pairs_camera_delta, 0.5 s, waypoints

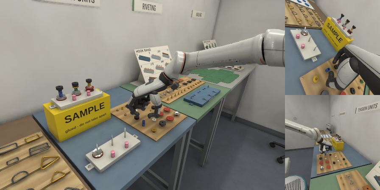R 5 101 724, -5 91 42, -97 -14 18, 20, tips 24 37 154, 24 96 157, 9 62 106, -14 57 93, -30 55 84. Camera 441, 5 -91 -42

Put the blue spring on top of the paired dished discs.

position x=+1 y=+6 z=+4 rotation rx=+0.3 ry=-0.1 rz=-0.4 grip=-1 thumb thumb_x=+0 thumb_y=+0 thumb_z=+0 index index_x=+0 index_y=+0 index_z=+0 middle middle_x=+0 middle_y=+0 middle_z=+0 little little_x=+0 little_y=+0 little_z=-1
